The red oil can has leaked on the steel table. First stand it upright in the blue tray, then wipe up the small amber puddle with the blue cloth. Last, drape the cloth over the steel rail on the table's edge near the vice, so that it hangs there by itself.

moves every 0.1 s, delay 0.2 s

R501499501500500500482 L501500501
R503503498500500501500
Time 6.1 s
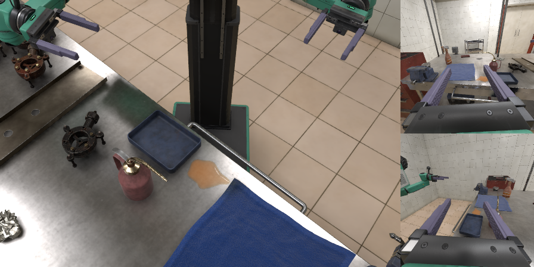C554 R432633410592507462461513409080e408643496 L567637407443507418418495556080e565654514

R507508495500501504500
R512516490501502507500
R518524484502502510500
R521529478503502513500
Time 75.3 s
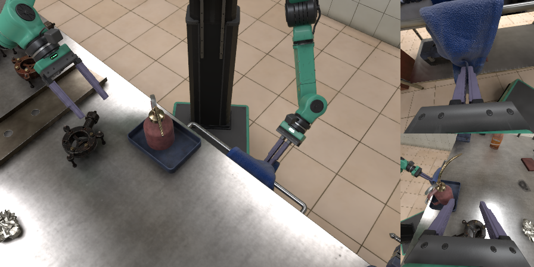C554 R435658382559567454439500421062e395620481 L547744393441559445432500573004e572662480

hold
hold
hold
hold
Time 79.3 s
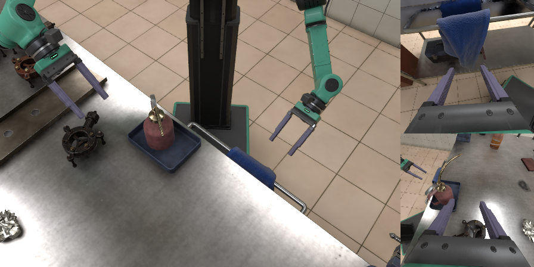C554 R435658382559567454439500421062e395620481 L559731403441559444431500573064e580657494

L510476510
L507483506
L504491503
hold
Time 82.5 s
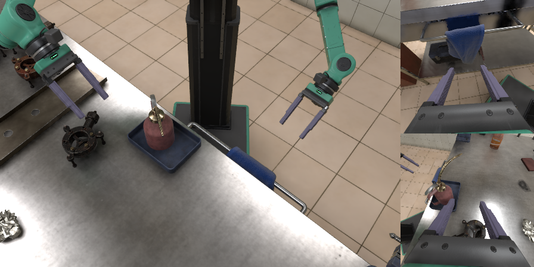C554 R435658382559567454439500421062e395620481 L564718409441558445431499573064e587650504

hold
hold
hold
hold
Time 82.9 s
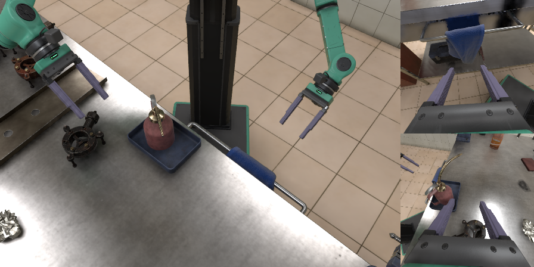C554 R435658382559567454439500421062e395620481 L564718409441558444431500573064e587650504

done
